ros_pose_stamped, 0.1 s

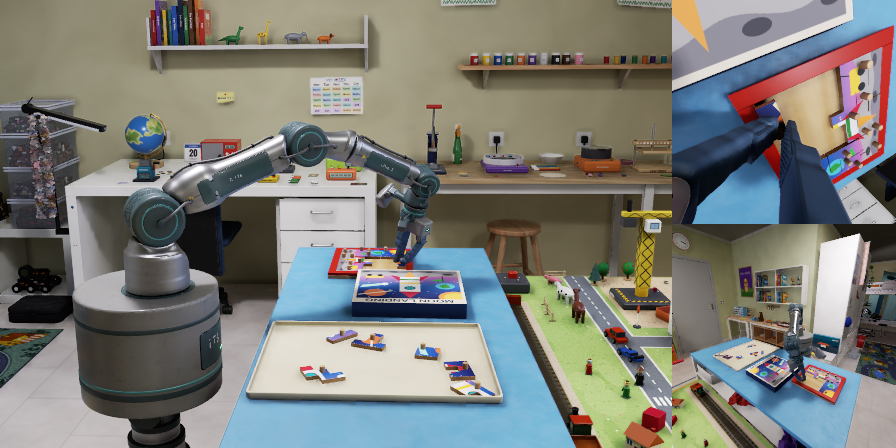R 572 467 846, -26 17 -95, -79 53 31, 9. Base. Camera 754 -1665 1475, -16 96 -24, 99 17 -1
pose: {position: {x: 0.5715, y: 0.4666, z: 0.8465}, orientation: {x: 0.468, y: -0.870, z: -0.136, w: 0.076}}
gripper: {position: 0.0095}
base: {forward: 0.0000, left: 0.0000, turn_left: 0.000}

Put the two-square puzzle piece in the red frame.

pose: {position: {x: 0.5712, y: 0.4659, z: 0.8428}, orientation: {x: 0.471, y: -0.867, z: -0.144, w: 0.076}}
gripper: {position: 0.0085}
